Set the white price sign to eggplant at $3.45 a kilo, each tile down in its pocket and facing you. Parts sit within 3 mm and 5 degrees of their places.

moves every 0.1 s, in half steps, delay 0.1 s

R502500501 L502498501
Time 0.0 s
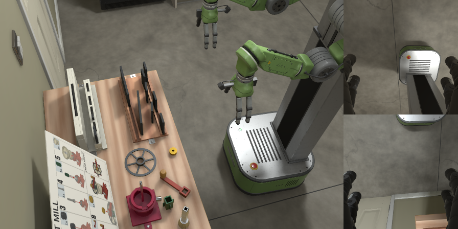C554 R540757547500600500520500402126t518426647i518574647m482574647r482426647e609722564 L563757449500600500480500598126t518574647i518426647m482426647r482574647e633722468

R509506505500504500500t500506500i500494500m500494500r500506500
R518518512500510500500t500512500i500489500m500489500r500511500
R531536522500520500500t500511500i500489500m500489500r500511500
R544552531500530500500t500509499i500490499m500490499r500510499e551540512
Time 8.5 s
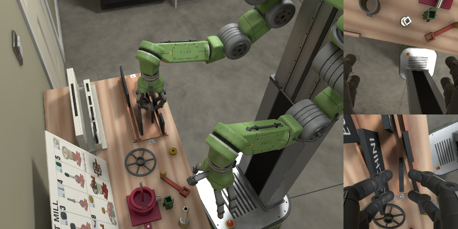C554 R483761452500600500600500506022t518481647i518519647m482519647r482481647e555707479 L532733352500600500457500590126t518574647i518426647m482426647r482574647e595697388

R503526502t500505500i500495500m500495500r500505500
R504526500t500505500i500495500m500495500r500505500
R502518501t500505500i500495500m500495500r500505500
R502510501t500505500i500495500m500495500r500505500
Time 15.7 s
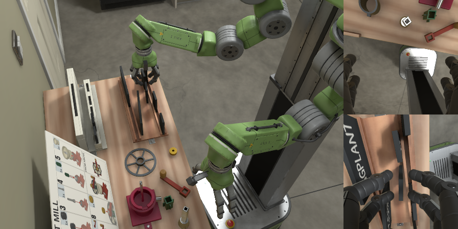C554 R476761482500600500598500518022t518481646i518519646m482519647r482481646e552711481 L532733352500600500457500590126t518574647i518426647m482426647r482574647e595697387

R504514500500502500500t500502500i500498500m500497499r500502500
R504528500t500505500i500496500m500494499r500505500
R502528501499502502500m500495500
R500518500t500505500i500496500m500496500r500505500
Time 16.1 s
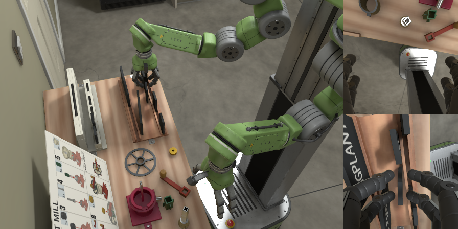C554 R476765482500600500599500516015t518485646i518516646m482514646r482485647e553713481 L532733352500600500457500590126t518574647i518426647m482426647r482574647e595697387

R500508500t500504500i500496500m500496500r500505500
Rt500504500i500496500m500495500r500505500
Rt500504500i500496500r500505500
R504496500t500504500i500496500m500498500r500502500
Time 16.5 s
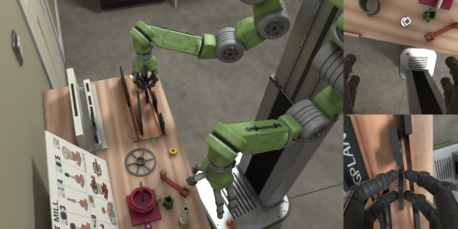C554 R476766482500600500599500516005t518490646i518512646m482511647r482489647e553713481 L532733352500600500457500590126t518574647i518426647m482426647r482574647e595697387

R503486502t500504500i500496500m500500499r500500499
R502470501t500504500i500496500m500500499r500500499
R502448501i500496500
R500430500i500495500
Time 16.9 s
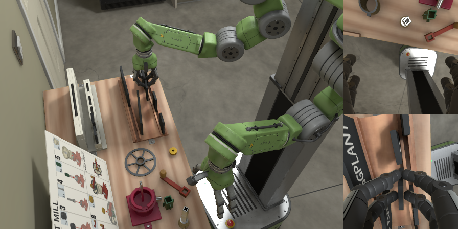C554 R476760482499600500599501516000t518495647i518509647m482511646r482489647e552711481 L532733352500600500457500590126t518574647i518426647m482426647r482574647e595697387

R493422501t500502499i500497499m500497499r500504499
R481420501501498498500t500504498i500496497m500495498r500505498
R459428504501496498500r500505498
R436440508500496500500i500495498m500495498r500505498
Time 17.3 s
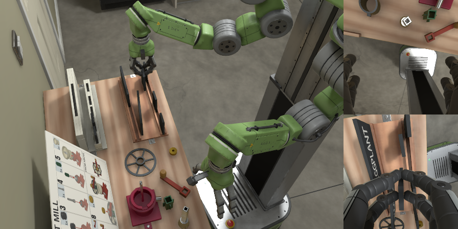C554 R473745482500600500599500517000t518495646i518508646m482511646r482490646e549704481 L532733352500600500457500590126t518574647i518426647m482426647r482574647e595697387

R420464513500496500500
R408486513500494500500
R405498514
R406506512499496502500
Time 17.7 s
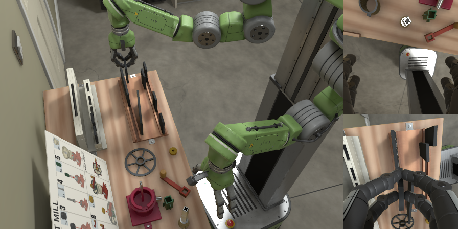C554 R454739485501600500598499521000t518495646i518508646m482511646r482490646e531697482 L532733352500600500457500590126t518574647i518426647m482426647r482574647e595697387

R414514511501496503500
R418522512501496503500
R422530509500496504500i500496498
R426538509500496504500
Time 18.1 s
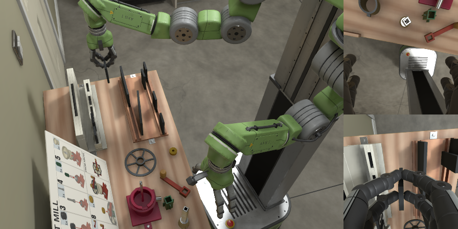C554 R433744487501600500597499524000t518495646i518508646m482511646r482490646e508694484 L532733352500600500457500590126t518574647i518426647m482426647r482574647e595697388

R429542509500496504500
R433542509500496504500t500503499
R449532506
R469522503501498503500
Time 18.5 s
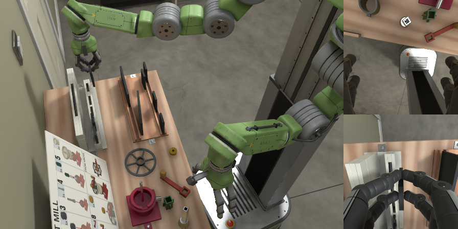C554 R420752489501600500596499527000t518495646i518508646m482511646r482490646e498691485 L532733352500600500457500590126t518574647i518426647m482426647r482574647e595697388

R488512500
R498502499t500502498
hold
hold
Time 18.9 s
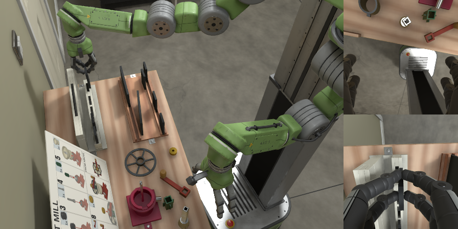C554 R416754489501600500596499527000t518495646i518508646m482511646r482490646e493689485 L532733352500600500457500590126t518574647i518426647m482426647r482574647e595697388

hold
Rt500503499
R504498497
R504498497
R504498497
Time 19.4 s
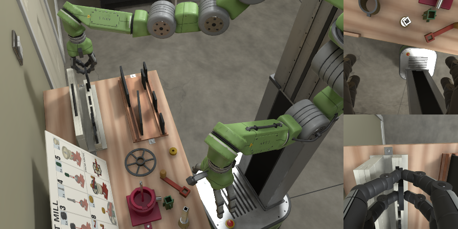C554 R416754489500600500596500527000t518495646i518508646m482511646r482490646e494690485 L532733352500600500457500590126t518574647i518426647m482426647r482574647e595697388

hold
Ri500497499
hold
R498500499
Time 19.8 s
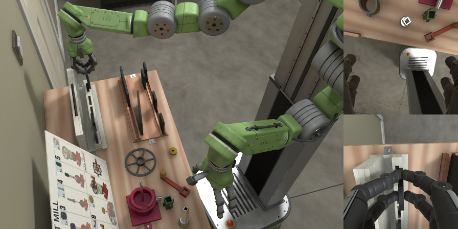C554 R416754489500600500596500527000t518495646i518508646m482511646r482490646e494690485 L532733352500600500457500590126t518574647i518426647m482426647r482574647e595697388

R493502496t500502499
R491504495
R495506497
R500508500499500502500
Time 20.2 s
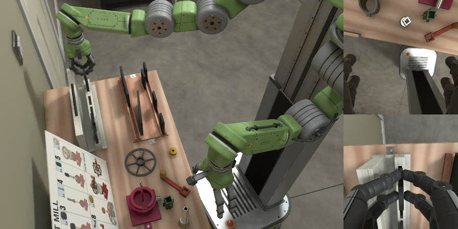C554 R414755488500600500596500527000t518495646i518508646m482511646r482490646e492688484 L532733352500600500457500590126t518574647i518426647m482426647r482574647e595697388

R503510499
R504514500499500502500
R504516500499500506500
R504518500497500514500
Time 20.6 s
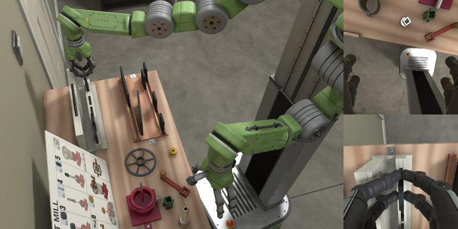C554 R414758489499600500596501527000t518495646i518508646m482511646r482490646e492689485 L532733352500600500457500590126t518574647i518426647m482426647r482574647e595697388

R507518499494500524500
R509518500493500526500m500495499
R506514501495500522500
R504508500496500516500
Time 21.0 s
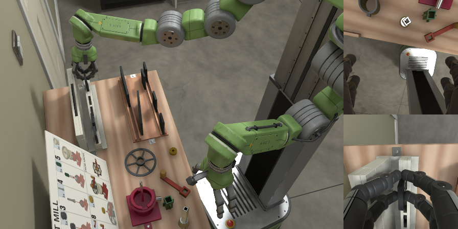C554 R415763489483598495595517527000t518495646i518508646m482510646r482490646e501700485 L532733352500600500457500590126t518574647i518426647m482426647r482574647e595697388

hold
Rt500503499
hold
hold
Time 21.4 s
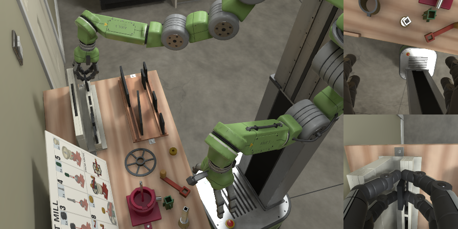C554 R414763488479597494594522527000t518495646i518508646m482510646r482489647e505704486 L532733352500600500457500590126t518574647i518426647m482426647r482574647e595697388

hold
R504500500t500501499i500498499m500497499r500504498
Rt500494500i500504500m500502500r500499499
Rt500488500i500510500m500507500r500494500
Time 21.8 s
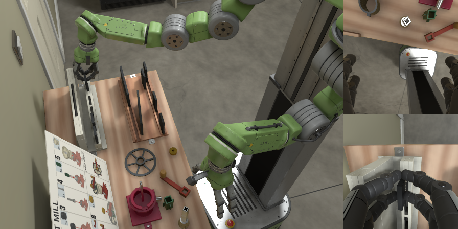C554 R415764489479597494594522527000t518493646i518508646m482510646r482488646e505704486 L532733352500600500457500590126t518574647i518426647m482426647r482574647e595697388

Rt500487500i500512500m500509500r500493500
Rr500493501
R503496499i500504500r500496500
R503484499t500499501i500501501
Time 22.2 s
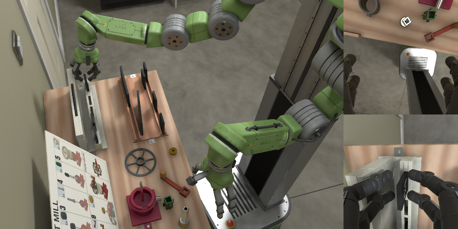C554 R415764488479598494594522527022t518481646i518519646m482518646r482482647e505704486 L532733352500600500457500590126t518574647i518426647m482426647r482574647e595697388

R506470501t500500501
R526462507501500498500i500499500
R549464516501500494500
R571478525502500492500
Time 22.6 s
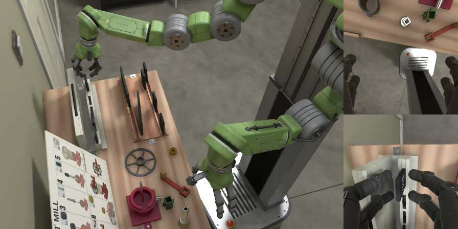C554 R418758490479598494594521527023t518481647i518519647m482519646r482481646e507704486 L532733352500600500457500590126t518574647i518426647m482426647r482574647e595697388

R587492532503500490500
R595500535503500490500
R594500532501498489500
R593500534502498488500
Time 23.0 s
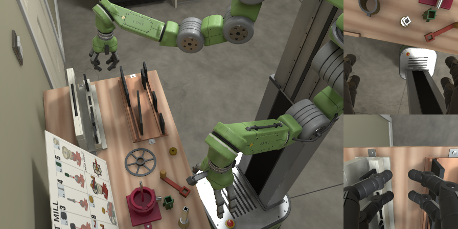C554 R436756497485599496595516527022t518481647i518519646m482519646r482481646e519708487 L532733352500600500457500590126t518574647i518426647m482426647r482574647e595697388

R593502534502500488500
R593504534504500489500
R593504534504498489500
R592510533502498488500
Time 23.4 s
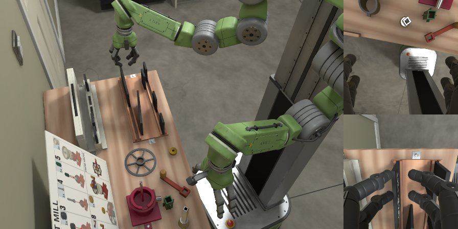C554 R456756504492600498596508528022t518481647i518519646m482519646r482481646e533711487 L532733352500600500457500590126t518574647i518426647m482426647r482574647e595697387

R584518530502500488500
R563518523503500490500
R540514515
R519508506502500497500
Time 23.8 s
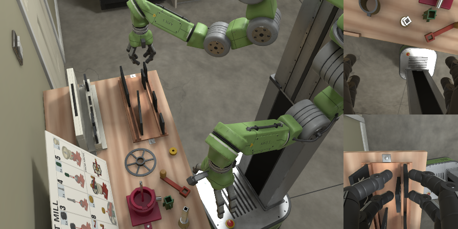C554 R472760510499600500596501529022t518481647i518519646m482519646r482481646e544711486 L532733352500600500457500590126t518574647i518426647m482426647r482574647e595697387

R508502502
hold
hold
hold
hold
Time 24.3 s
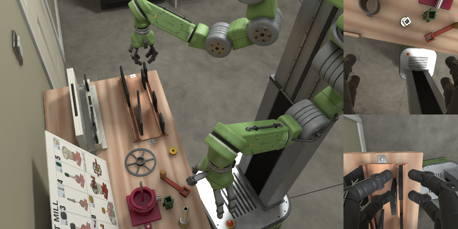C554 R473760510500600500596500529022t518481647i518519646m482519646r482481646e545712486 L532733352500600500457500590126t518574647i518426647m482426647r482574647e595697387

hold
hold
R502498501
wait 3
R504514500t500506499i500496500m500496500r500504500
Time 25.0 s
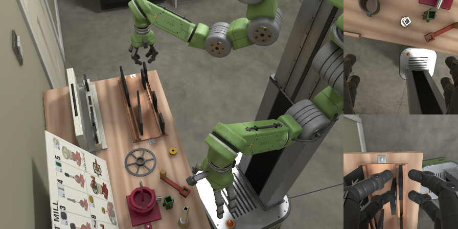C554 R473760511500600500596500529022t518481647i518519646m482519646r482481646e545712486 L532733352500600500457500590126t518574647i518426647m482426647r482574647e595697387

R502528501500502500500
R502528501t500505500i500496500r500504500
R502520501t500504500i500495500m500496500r500505500
R502510501t500504500m500496500
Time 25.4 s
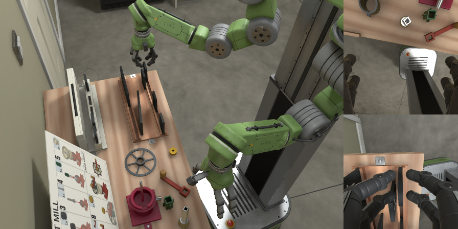C554 R473766511500600500596500528012t518487646i518515646m482515646r482485646e545714486 L532733352500600500457500590126t518574647i518426647m482426647r482574647e595697387

Rt500505500i500495500r500505500
Rt500504500i500495500m500496500r500505500
R503496499t500504500i500495500m500496500r500505500
R503484499t500504500i500495500m500499500r500502500
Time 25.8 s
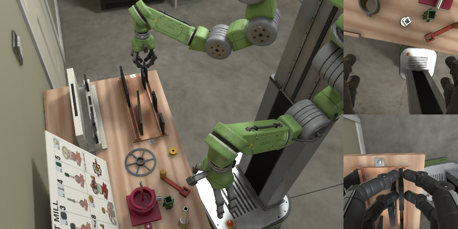C554 R473766511500600500596500528002t518492646i518510647m482512646r482489647e545714486 L532733352500600500457500590126t518574647i518426647m482426647r482574647e595697387

R503468499t500501500i500499499m500499499r500502499
R503444499t500503498i500494497m500493497r500508497
R503424499t500508495i500487493m500486494r500514493
R503414499t500512494i500482491m500480491r500520490
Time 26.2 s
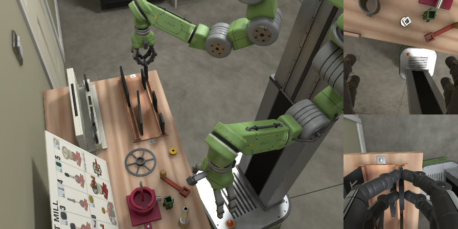C554 R473759511500600501596500528000t518494646i518507646m482512646r482491647e545711486 L532733352500600500457500590126t518574647i518426647m482426647r482574647e595697387

R499414497t500505498i500491496m500490496r500511495
R484420487t500501500i500498499m500496499r500504498
R468430475t500500499
R447454459i500498499
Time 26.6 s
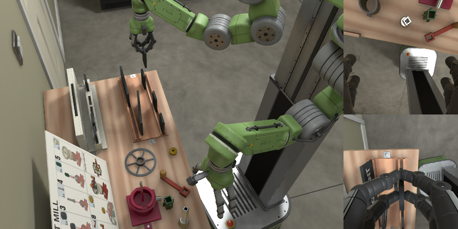C554 R472741509500600501596500528000t518494646i518506646m482511646r482491646e542702487 L532733352500600500457500590126t518574647i518426647m482426647r482574647e595697387

R431478448t500501499r500505498
R422492443m500495498
R423498441
R425506442
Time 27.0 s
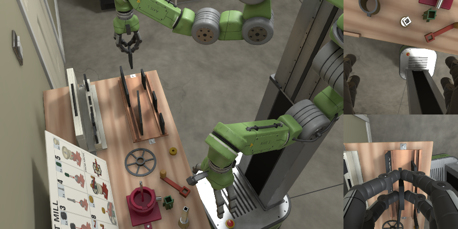C554 R458735499501600501596499528000t518493646i518507646m482511647r482491646e529697486 L532733352500600500457500590126t518574647i518426647m482426647r482574647e595697387

R428514444t500502500i500497499
R432522446
R436530451
R439538453t500502499
